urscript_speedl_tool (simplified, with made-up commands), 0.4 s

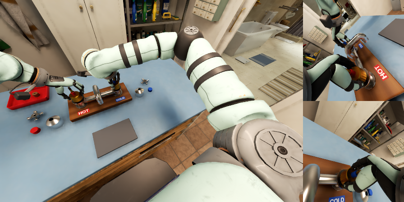R -156 372 383, 0 100 0, 10 0 100, 35, tips 12 15 104, 20 63 105, 5 62 105. L -314 374 294, 0 100 0, -77 -1 -63, 35, tips 13 -16 104, 20 -63 105, 5 -62 105. Base. Camera 466, 7 79 61, 100 -8 0

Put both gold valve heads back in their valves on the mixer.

right: speedl(in_tool([-0.003, -0.001, 0.003, 0.01, -0.01, 1.52]), a=5)
right: rq_move(192)
right: set_thumb([0.000, 0.000, 0.000])
right: set_index([0.000, 0.000, 0.000])
right: set_middle([0.000, 0.000, 0.000])
left: speedl(in_tool([0.000, -0.001, -0.002, 0.01, -0.01, 1.51]), a=5)
left: rq_move(192)
left: set_thumb([0.000, 0.000, 0.000])
left: set_index([0.002, 0.002, -0.002])
left: set_middle([0.000, 0.000, 0.000])
set_base([0.000, 0.000, 0.000])
